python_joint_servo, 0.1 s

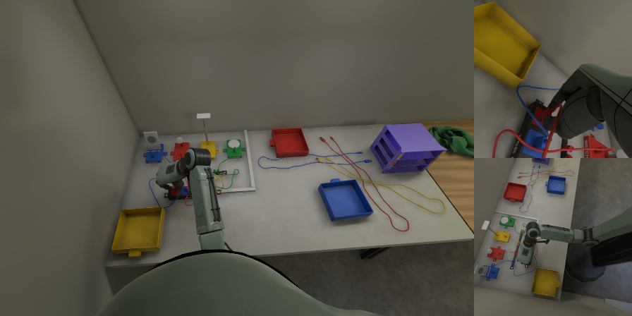R joints 4 16 93 35 -87 -71, 627 87 62, 17 -1 -99, 35 93 5, 1, tips 19 43 148, 22 73 151, 8 54 76, -13 52 68. Torso joints 674. Base. Head -17 51. Camera 101 -22 848, 60 -18 -78, -29 -96 0
arm.servo_j([0.066, 0.282, 1.624, 0.612, -1.525, -1.234])
arm.gripper.move(0.001)
arm.move_thumb(0.019, 0.043, 0.148)
arm.move_index(0.022, 0.073, 0.151)
arm.move_middle(0.008, 0.054, 0.076)
arm.move_ring(-0.013, 0.052, 0.068)
torso.move(0.674)
base.move(0.000, 0.000, 0.000)
head.move(-0.298, 0.899)

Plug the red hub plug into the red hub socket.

arm.servo_j([0.061, 0.261, 1.639, 0.606, -1.493, -1.311])
arm.gripper.move(0.000)
arm.move_thumb(0.021, 0.059, 0.143)
arm.move_index(0.024, 0.056, 0.145)
arm.move_middle(0.008, 0.054, 0.075)
arm.move_ring(-0.013, 0.052, 0.067)
head.move(-0.295, 0.898)
